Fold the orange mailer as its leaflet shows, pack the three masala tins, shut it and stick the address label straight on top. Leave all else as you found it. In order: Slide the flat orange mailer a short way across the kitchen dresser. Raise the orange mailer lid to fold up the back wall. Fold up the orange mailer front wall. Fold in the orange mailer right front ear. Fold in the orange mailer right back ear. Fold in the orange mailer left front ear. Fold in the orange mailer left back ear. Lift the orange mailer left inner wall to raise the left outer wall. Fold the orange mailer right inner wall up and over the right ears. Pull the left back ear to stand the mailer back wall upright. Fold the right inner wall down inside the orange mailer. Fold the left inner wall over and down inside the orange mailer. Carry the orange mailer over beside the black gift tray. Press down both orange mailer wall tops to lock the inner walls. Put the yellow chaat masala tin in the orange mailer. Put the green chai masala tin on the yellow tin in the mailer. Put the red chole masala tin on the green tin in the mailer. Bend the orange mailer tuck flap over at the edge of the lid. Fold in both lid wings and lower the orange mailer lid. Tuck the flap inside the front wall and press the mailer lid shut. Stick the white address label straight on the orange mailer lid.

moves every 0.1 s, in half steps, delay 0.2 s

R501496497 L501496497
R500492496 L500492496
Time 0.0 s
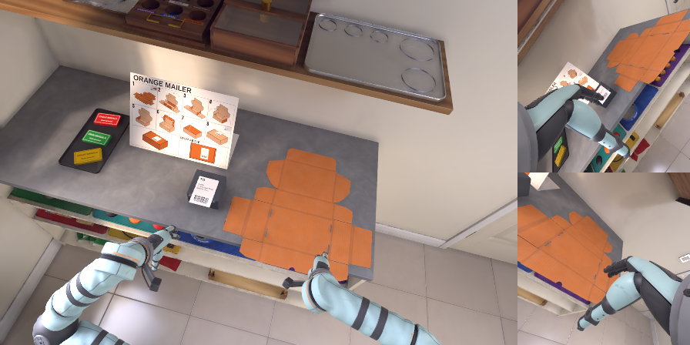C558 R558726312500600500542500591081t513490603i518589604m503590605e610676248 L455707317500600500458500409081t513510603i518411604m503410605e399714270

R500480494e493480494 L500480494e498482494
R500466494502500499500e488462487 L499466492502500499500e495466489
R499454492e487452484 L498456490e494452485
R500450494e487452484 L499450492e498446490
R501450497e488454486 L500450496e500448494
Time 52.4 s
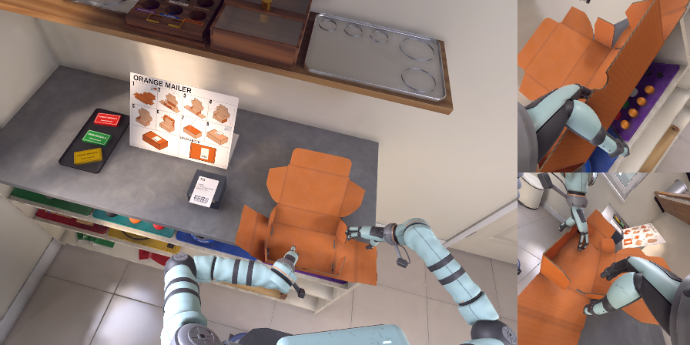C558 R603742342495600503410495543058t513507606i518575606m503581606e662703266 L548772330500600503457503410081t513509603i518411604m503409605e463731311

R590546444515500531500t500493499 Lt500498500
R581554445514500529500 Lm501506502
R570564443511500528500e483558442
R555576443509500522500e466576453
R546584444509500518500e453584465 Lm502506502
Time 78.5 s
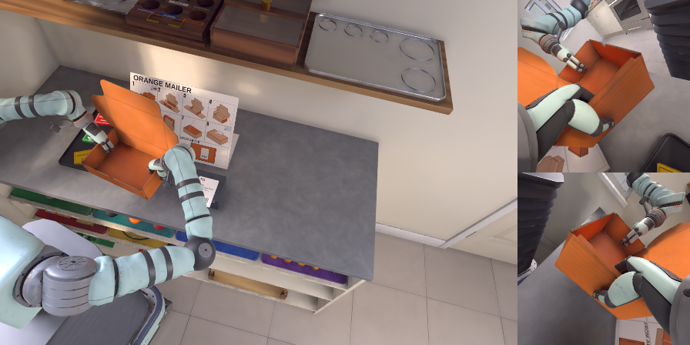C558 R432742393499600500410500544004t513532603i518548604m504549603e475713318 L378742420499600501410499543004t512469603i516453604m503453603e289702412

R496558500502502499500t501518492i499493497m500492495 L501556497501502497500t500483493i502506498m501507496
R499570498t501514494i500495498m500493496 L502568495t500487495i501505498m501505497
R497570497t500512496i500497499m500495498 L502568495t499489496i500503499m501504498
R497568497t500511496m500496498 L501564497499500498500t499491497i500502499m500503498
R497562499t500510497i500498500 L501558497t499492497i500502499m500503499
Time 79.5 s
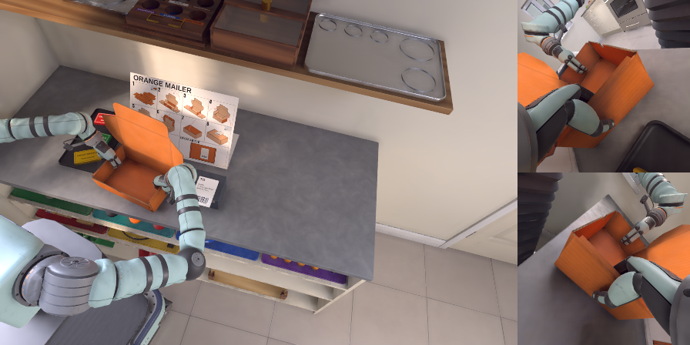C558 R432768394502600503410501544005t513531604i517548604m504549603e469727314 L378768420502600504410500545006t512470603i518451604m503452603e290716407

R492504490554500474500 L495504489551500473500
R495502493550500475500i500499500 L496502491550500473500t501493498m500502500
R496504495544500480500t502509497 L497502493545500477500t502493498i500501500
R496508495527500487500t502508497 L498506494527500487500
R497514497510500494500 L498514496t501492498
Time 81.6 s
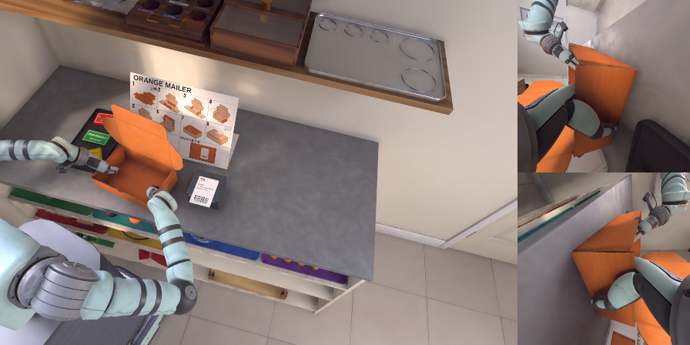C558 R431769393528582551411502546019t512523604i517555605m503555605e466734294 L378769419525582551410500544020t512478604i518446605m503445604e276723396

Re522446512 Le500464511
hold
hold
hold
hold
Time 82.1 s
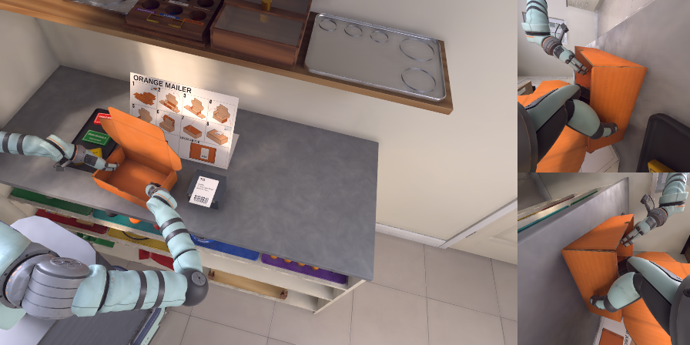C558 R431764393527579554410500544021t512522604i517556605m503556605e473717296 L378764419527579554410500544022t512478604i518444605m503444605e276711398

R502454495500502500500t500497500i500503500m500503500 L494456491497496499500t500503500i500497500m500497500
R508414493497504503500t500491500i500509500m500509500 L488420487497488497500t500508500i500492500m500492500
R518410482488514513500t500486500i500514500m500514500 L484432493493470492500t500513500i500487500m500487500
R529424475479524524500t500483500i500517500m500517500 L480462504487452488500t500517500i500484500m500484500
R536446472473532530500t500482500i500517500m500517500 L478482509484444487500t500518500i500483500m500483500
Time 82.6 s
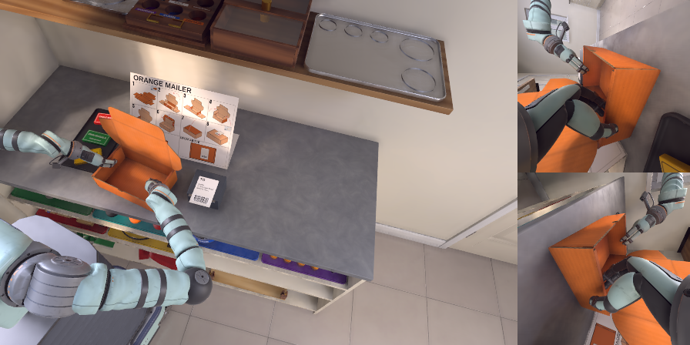C558 R432758393527580554411500545024t512521604i517558605m503558605e476712297 L377758418526580554409502542025t512479604i518442605m503442605e273708398

R537464470470536532500t500484500i500514501m500516500 L479492511484442487500
R539474469470536532500 L479498511486442486500
R539478469471536534500i500504500 L479502511486442486500
R539478469471536534500 L479504511486442486500
R538476467470536532500 L479504511484442487500
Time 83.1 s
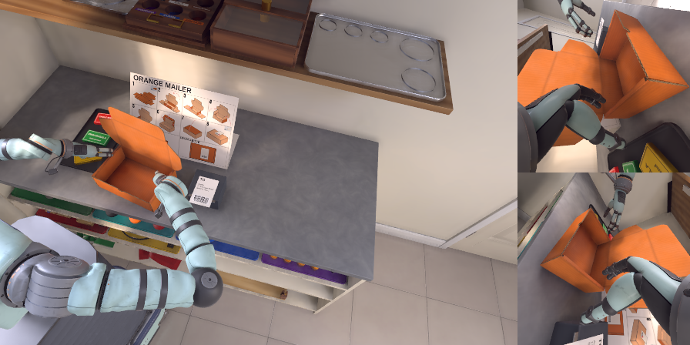C558 R442742384514596524430492571077t512494605i518584606m503584606e483698292 L371751420509586551402516490070t512502605i518420605m503420605e272721387

R538478467470536532500 L479506511484442487500
R537480470472534531500 L479506511487442488500
R522486480482522520500 L479506511487444488500
L477508514484444487500
L477508514484442487500
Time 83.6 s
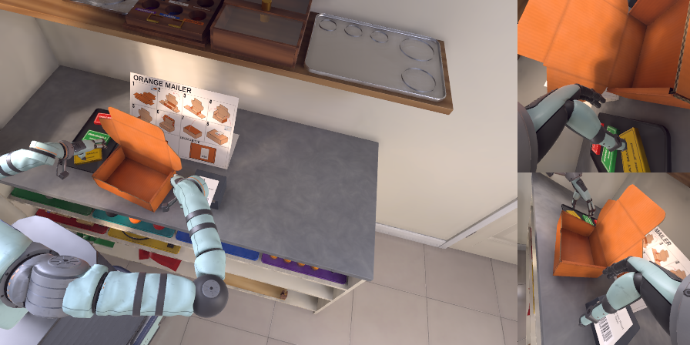C558 R452737375487599496460498592079t512493604i518585606m503586605e486687285 L364753424495592538425522437071t512503605i518419605m503419605e280736374

L477506512485442489500e564530461
L477506512485442489500e566524467
L477506512484444487500e566518471
L477508512484444487500e554508489
L477508512484444487500e540498508
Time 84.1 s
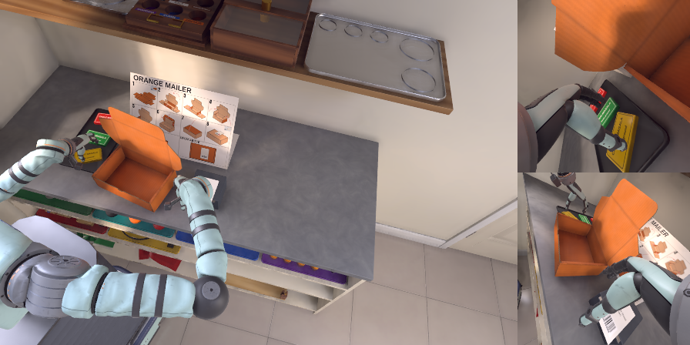C558 R453736374484598494464500593079t512493604i518585606m503586605e487686285 L358755427492598519472516405071t512503605i518419605m503419605e296745363

L477506514485444489500e534494514
L479504513487448488500e532494515
L485502506491468493500e519496510
R497498499 L494500500497488499500
hold
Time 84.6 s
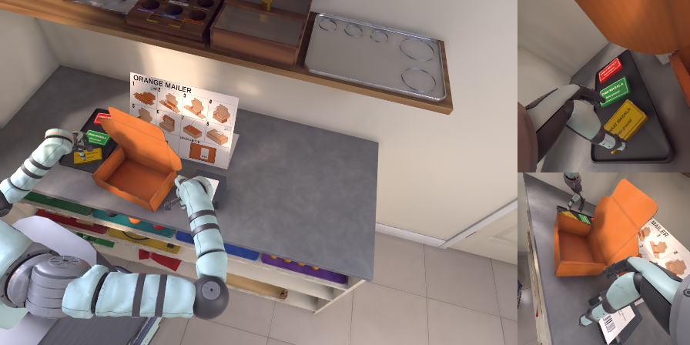C558 R453736374484598494463500593079t512493604i518585606m503586605e487686285 L352757430499600501526501403071t512503605i518419605m503419605e307746363

hold
hold
hold
hold
R497496497 L496496502
hold
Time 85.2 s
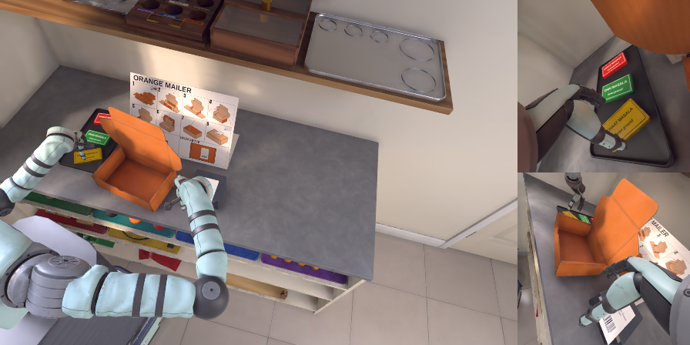C558 R453737374484598494463500593079t512493604i518585606m503586605e487686285 L351758430499600500531500405071t512503605i518419605m503419605e308746363

hold
hold
L496532502e470498510
L495564504e453496511
L493562503e463498504
L496544500t500498500i500503500m500503500
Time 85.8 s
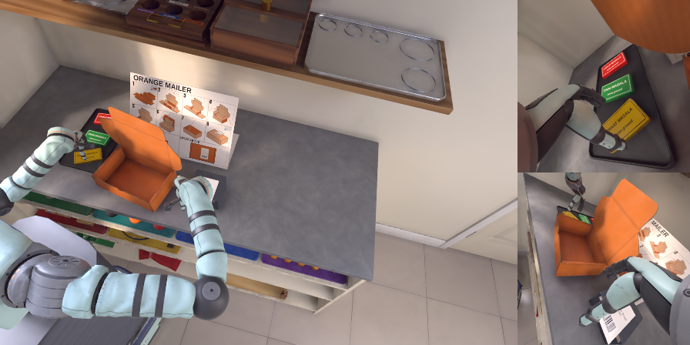C558 R453736373484598494463500593079t512493604i518585606m503586605e487686285 L351760431499600500531500405071t512503605i518419605m503419605e305745365

R497498499 L497524499t500492500i500508500m500508500
Lt500489500i500512500m500512500
L499498498t500489500i500512500m500512500
Lt500494500i499500500m500505500
Lt501496500i499502500m501500500
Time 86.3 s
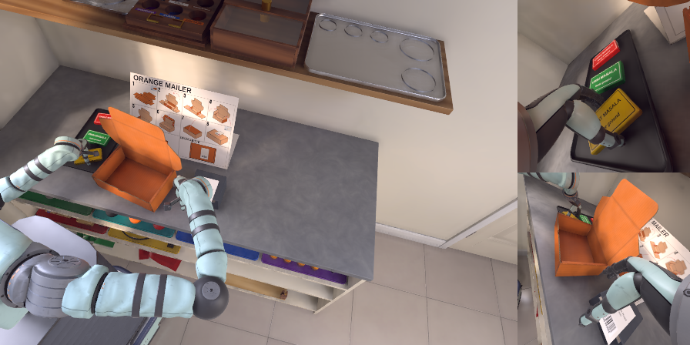C558 R452736374484598494463500593079t512493604i518585606m503586605e487686285 L350771432499600500531500405058t512496605i518427605m503425605e300745365

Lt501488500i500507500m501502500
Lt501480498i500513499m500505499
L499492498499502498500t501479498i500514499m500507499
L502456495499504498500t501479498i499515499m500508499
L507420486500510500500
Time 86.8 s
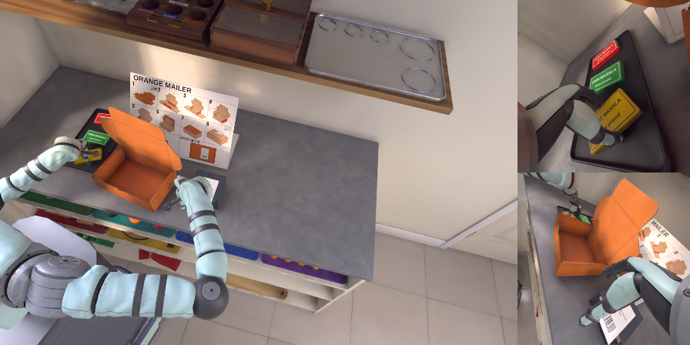C558 R452736374484598494463500593079t512493604i518585606m503586605e487686285 L350771431499600500531500405053t513494605i518429606m503428605e300745365

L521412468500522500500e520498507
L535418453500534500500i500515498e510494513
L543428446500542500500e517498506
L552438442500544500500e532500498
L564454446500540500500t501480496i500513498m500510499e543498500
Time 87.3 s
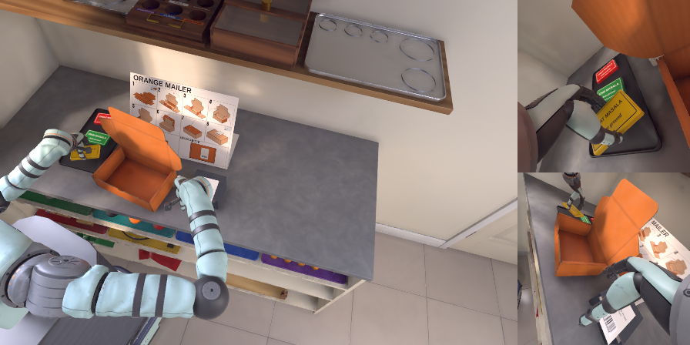C558 R453736374484598494463500593079t512493604i518585606m503586605e487686285 L356753425500600500515500401053t513494605i517429606m503429605e304745366

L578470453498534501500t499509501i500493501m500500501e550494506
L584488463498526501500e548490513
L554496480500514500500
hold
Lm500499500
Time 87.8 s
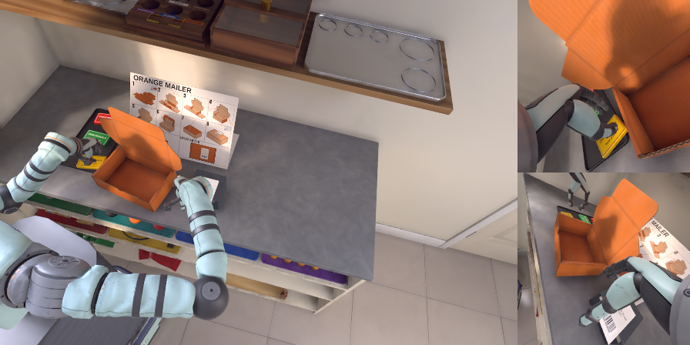C558 R453737374484598494463500593079t512493604i518585606m503586605e487686285 L375743412499600500480500402032t513481604i518438605m503436605e315744367

Lm500500499
L483498507500496500500t500505500i500494500m500495500
L465502521500492500500t500511500i500489500m500489500
L453504528500490500500t500515500i500485500m500485500
L449504529500488500500m500489500e460498514
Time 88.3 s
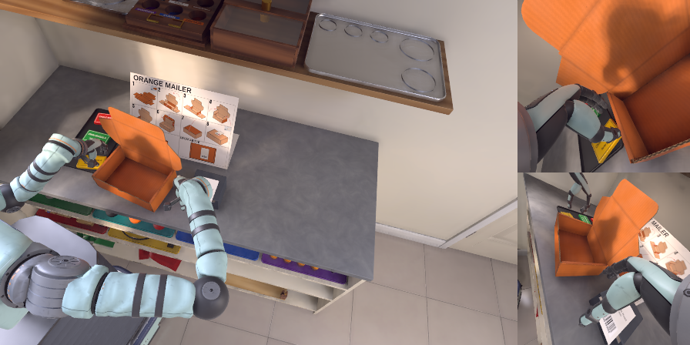C558 R452736374484598494463500593079t512493604i518585606m503586605e487686285 L377743411499600500479500402040t512487605i518435605m503435605e316743367

L450508527499488498500e454496519
L452514526501488497500
L460524523502490499500
L464532519500490500500
L472540516500492500500
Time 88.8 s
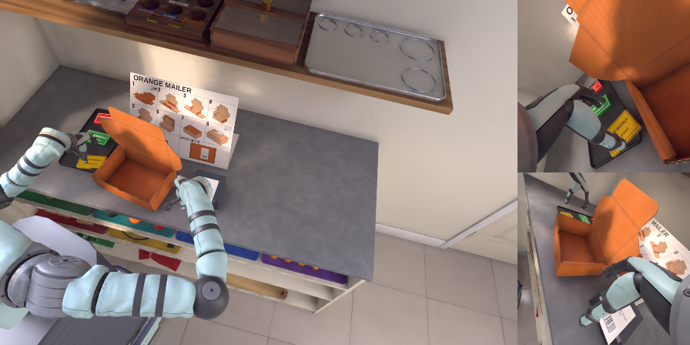C558 R452737374484598494463500593079t512493604i518585606m503586605e487686285 L363746420500600500490500400071t512503605i518419605m503419605e305743369

L479546511500492500500
L485532506
L492512501
L497500499
hold
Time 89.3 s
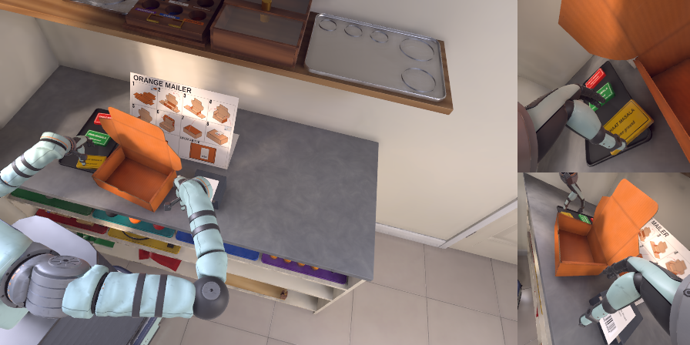C558 R452737374484598494463500593079t512493604i518585606m503586605e487686285 L357757424500600500497500400071t512503605i518419605m503419605e295743369

hold
hold
L497528499e482496503
L497558499e469494504
L497556499e475496502
L497540499e485498500
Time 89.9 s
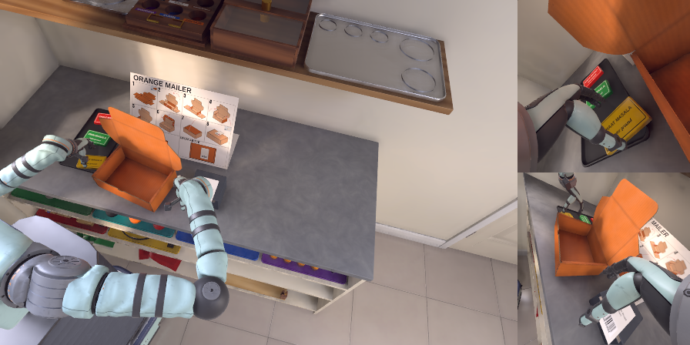C558 R453737374484598494463500593079t512493604i518585606m503586605e487686285 L357762424500600500497500400071t512503605i518419605m503419605e293743369

L497520497e493498499
hold
L499498498
Lt500498500i500503500m500503500
Li500509500m500508500
Lt501500500i500512500m500512500
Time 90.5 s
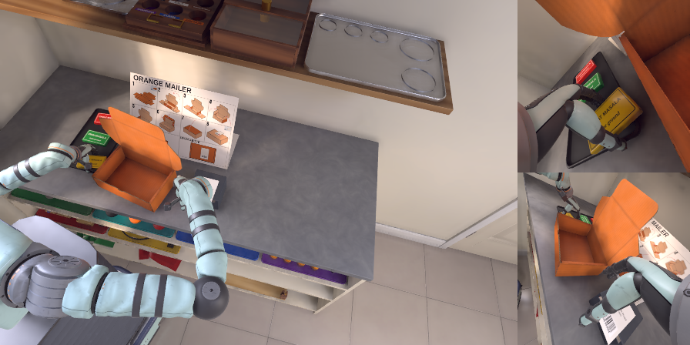C558 R452736374484598494463500593079t512493604i518585606m503586605e487686285 L357770424500600500497500400071t512503605i518419605m503419605e289742369

Li500512500m500512500
L497498499t501491501i500502500m500501500
Lt501483500i500504500m500500499
Li500503500
Lt500486500i500506500m500502500
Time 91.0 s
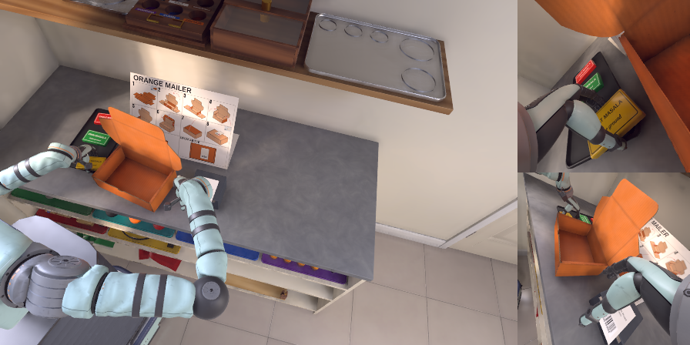C558 R452736374484598494463500593079t512493604i518585606m503586605e487686285 L357770424500600500497500400058t513502605i518432605m503431605e289742369

L498492501t500487499i500510499m500505499
L498452501t501486500i500511499m500506500
L501410497t501484499i500512499m500506499
L514398486500506500500t501483499e552504505
L529404475500514500500t501481499i499512499m500506499e561502507
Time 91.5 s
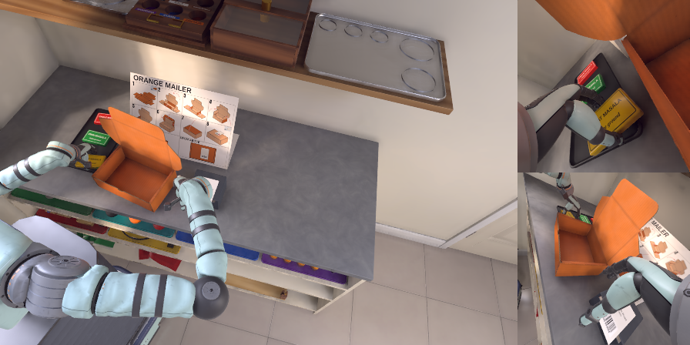C558 R452737374484598494463500593079t512493604i518585606m503586605e487686285 L357765424500600500497500400053t512496605i518430605m503430605e291742369

L553426461500524500500e567502505
L575452452500530500500t501479498i499514498m500507499e566498508
L589472453500528500500e553486524
L595486457500524500500t501477498i500515498e544474540
L599496462500518500500t502476498i500516498m500508499e545468547
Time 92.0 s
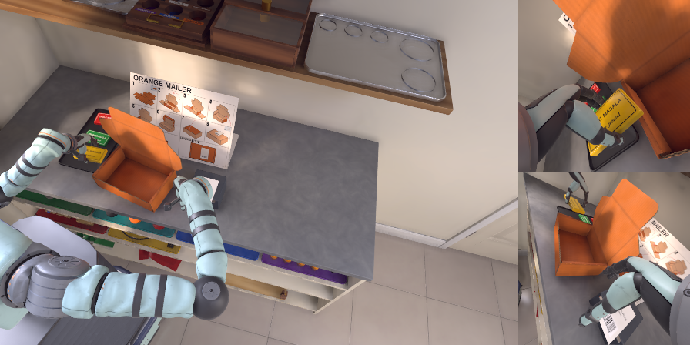C558 R453737373484598494463500593079t512493604i518585606m503586605e487686285 L368744416500600500481500402053t513496605i517431605m503430605e307743370

L600504466499514498500t502475497e546460555
L600506466499514498500t502473496i499517497e546448561
L591504469499514498500e548442558
L553500483t502472496i499519497m501509498e528460538
L515498494
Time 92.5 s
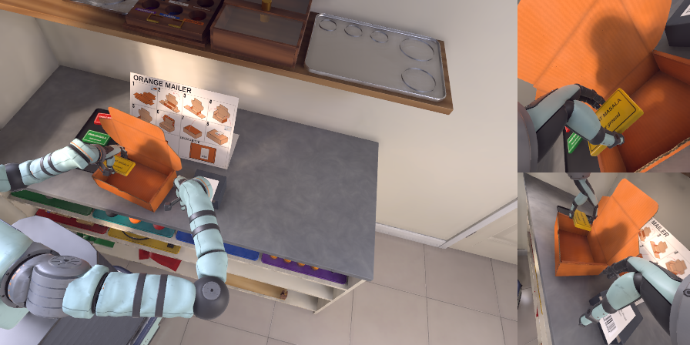C558 R453737374484598494463500593079t512493604i518585606m503586605e487686285 L397744405499600500464500407052t513496605i518431605m503430605e321733383

hold
hold
hold
hold
L501536508
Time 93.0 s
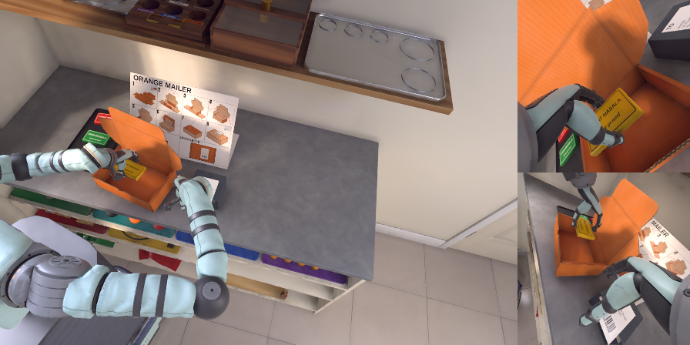C558 R452736374484598494463500593079t512493604i518585606m503586605e487686285 L404744403500600500461500408052t513495605i517431605m504430605e325728388

L505576513
L503588514
L500584511e484500504
L500572504
L498556501t500478498i500514498m500507499
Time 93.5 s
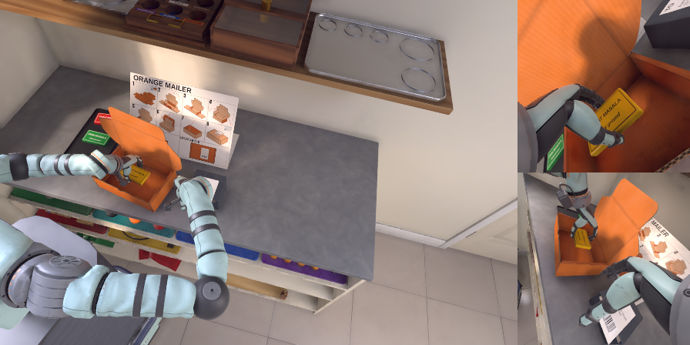C558 R453737374484598494463500593079t512493604i518585606m503586605e487686285 L405756405500600500461500408052t513495605i517431605m504430605e322729388

L497532499t500493500i500505500m500502500
Lt500501500i500499500m500499500
Lt500501500i500499500m500499500
Lt500501500i500498500m500498500
Lt500502500i500498500m500498500
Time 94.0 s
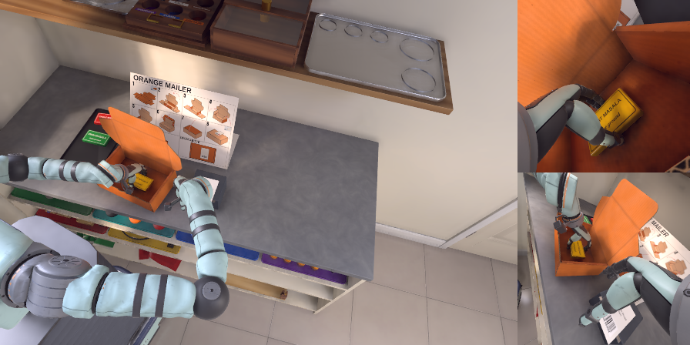C558 R453737374484598494463500593079t512493604i518585606m503586605e487686285 L405771406500600500461500408055t513497604i517430605m503430605e321729388

Lt500505500i500493500m500493500
Lt500506500i500491500m500491500
Lt500503500
hold
L497490499t500499500
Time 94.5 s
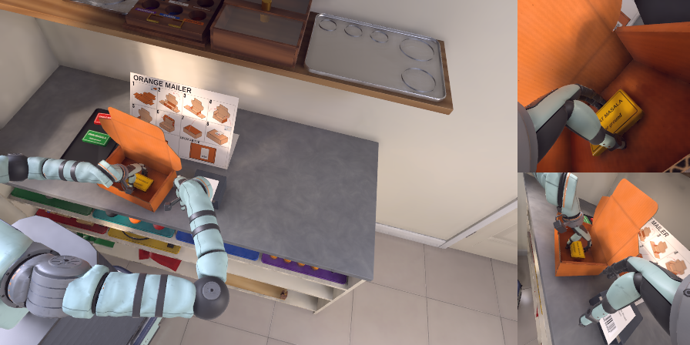C558 R453737374484598494463500593079t512493604i518585606m503586605e487686285 L405771406500600500461500408068t513503604i517423606m503423605e321729388

L496454495
L493416492e503492507
L480404493e499492509
L462410498e489498505
L437434509500498500500e465506504
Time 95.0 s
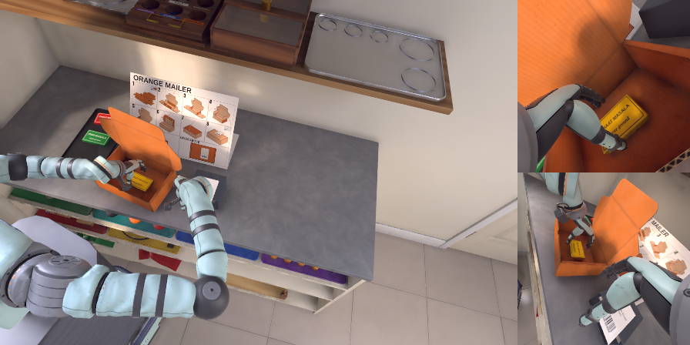C558 R453737374484598494463500593079t512493604i518585606m503586605e487686285 L405762405500600500461500408071t513503604i517419605m503419605e321729388

L416458517500496500500e441508504
L404474524501494502500e428506503
L400482526501494502500e421502502
L400486526501494502500e414498501
L402486529
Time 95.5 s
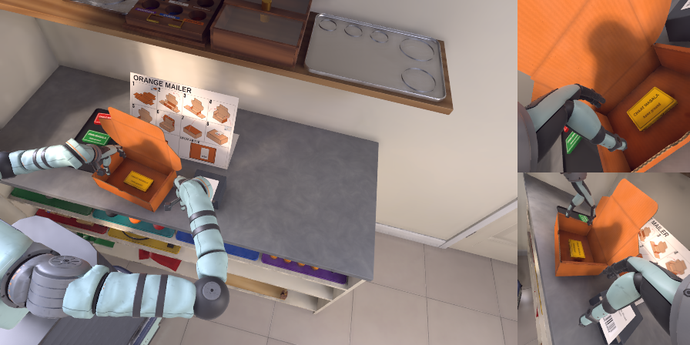C558 R453736374484598494463500593079t512493604i518585606m503586605e487686285 L387746409501600500463500407071t513503604i517419605m503419605e308730389

L407490538498494501500
L414498548498494501500
L424504563501494502500
L436510576501492502500
L443514582500492500500
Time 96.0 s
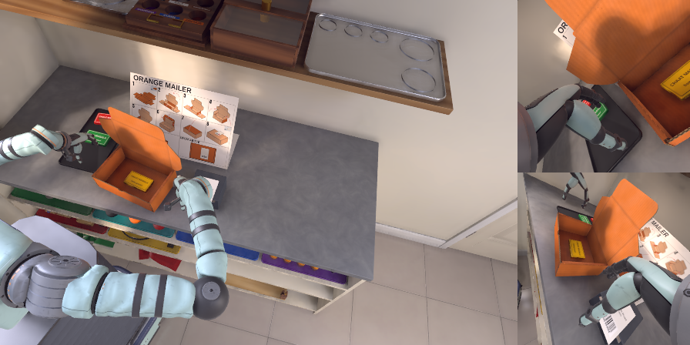C558 R452736374484598494463500593079t512493604i518585606m503586605e487686285 L361744418501600499467500405071t513503604i517419605m503419605e284727389

L452516582502494499500
L467524585502494499500
L486534583500492500500
L516544576502492499500
L538548562503494501500
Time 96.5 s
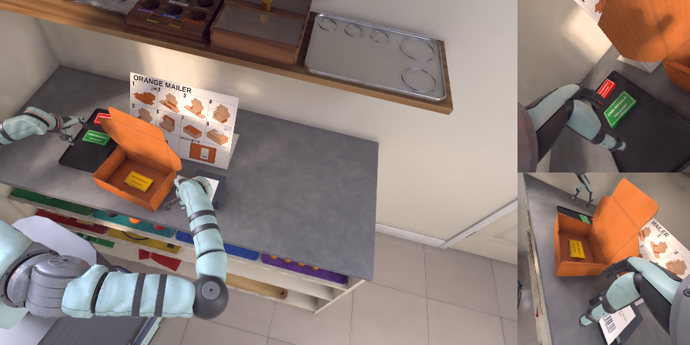C558 R452736374484598494463500593079t512493604i518585606m503586605e487686285 L347749441500600499473500404071t513503604i517419605m503419605e274720390

L531530533
L514506507
hold
hold
hold
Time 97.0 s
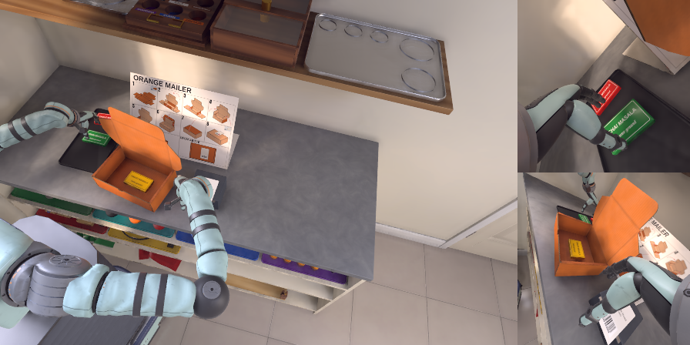C558 R453737374484598494463500593079t512493604i518585606m503586605e487686285 L352758455500600500478499402071t513503604i517419605m503419605e283722393

hold
hold
L501498497
L501498497
hold
